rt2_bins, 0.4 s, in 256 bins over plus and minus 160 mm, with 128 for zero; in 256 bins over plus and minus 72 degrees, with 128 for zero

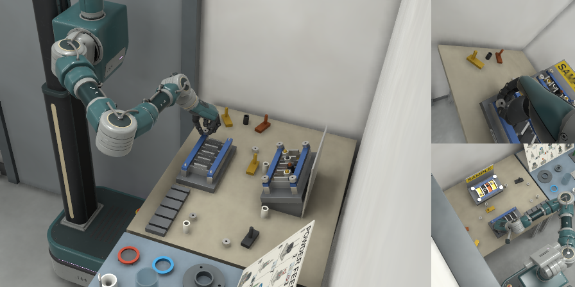R 436 14 78, 0 0 -100, 82 58 0, 12, tips 11 34 123, 25 61 125, 6 61 125, -10 42 56, -22 41 52. Base. Camera 909 -1338 1170, -24 74 -63, 94 34 5

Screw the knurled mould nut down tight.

0 128 129 128 129 128 93 255 130 129 129 128 127 128 128 128 128 127 129 127 128 129 127 128 128 128
